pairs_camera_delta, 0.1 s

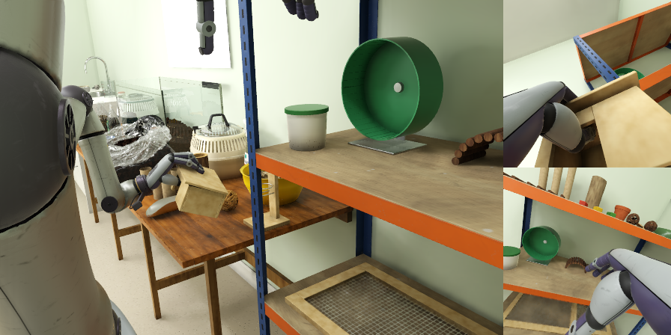R 1 -178 510, 24 73 64, 89 -42 15, 106, tips 16 -12 136, 28 115 137, 6 116 138, -18 116 134. L -157 17 1219, 96 16 25, -22 95 23, 2, tips 17 -43 135, 23 -60 137, 5 -63 136, -13 -65 132. Camera 1314, -6 -95 -29

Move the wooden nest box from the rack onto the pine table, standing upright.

R: position x=+0 y=+0 z=+0 | L: position x=+0 y=+15 z=+51 rotation rx=-0.5 ry=-8.4 rz=-1.4 grip=-2 thumb thumb_x=+2 thumb_y=-16 thumb_z=-6 index index_x=-1 index_y=+12 index_z=-5 middle middle_x=+0 middle_y=+5 middle_z=-2 ring ring_x=+0 ring_y=+3 ring_z=-1
